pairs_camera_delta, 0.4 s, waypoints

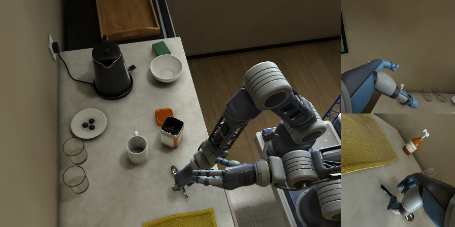R 49 274 1201, -4 56 83, -91 33 -27, 13, tips 14 21 91, 14 58 92, 5 36 62, -8 33 56. L 97 139 820, -72 -7 69, 68 -27 68, 81, tips 13 11 103, 20 -89 104, 5 -89 105, -8 -34 56. Camera 1178, 1 -55 -84

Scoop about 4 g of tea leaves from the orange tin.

R: position x=+0 y=+16 z=+25 rotation rx=+0.0 ry=+0.1 rz=+0.0 grip=+1 thumb thumb_x=+0 thumb_y=+0 thumb_z=+0 index index_x=+0 index_y=-1 index_z=+0 middle middle_x=+0 middle_y=+0 middle_z=+0 ring ring_x=+0 ring_y=+0 ring_z=+0 | L: position x=+0 y=+0 z=+0 thumb thumb_x=+0 thumb_y=+0 thumb_z=+0 index index_x=+0 index_y=+0 index_z=+0 middle middle_x=+0 middle_y=+0 middle_z=+0 ring ring_x=+0 ring_y=+0 ring_z=+0
